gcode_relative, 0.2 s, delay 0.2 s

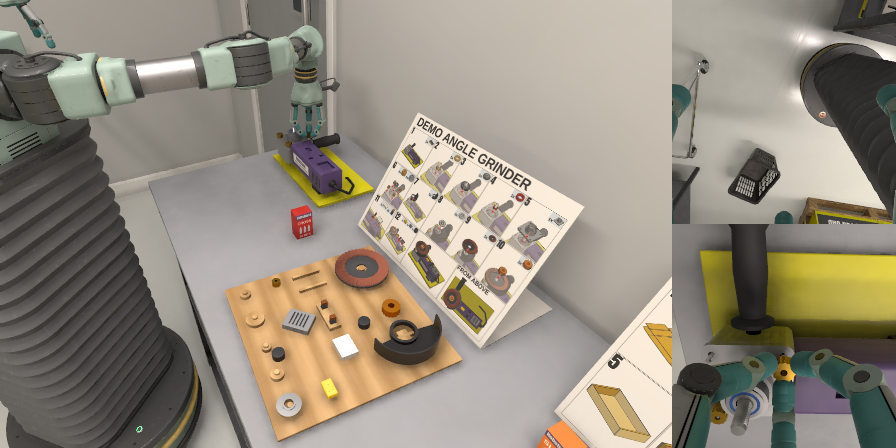R 551 -517 111, 0 0 -100, -95 -32 0, 12, tips 0 -15 147, 13 7 147, -12 7 146. L 392 227 338, 0 0 -100, 0 -100 0, 142, tips 0 82 147, 71 -41 147, -71 -41 147. Base. Camera -517 -954 663, 75 25 -61, 31 -95 0

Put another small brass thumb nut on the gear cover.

T1 G91 G1 X-0.4 Y-0.4 Z-2.7 A0.0 B0.0 C0.0 S0.5
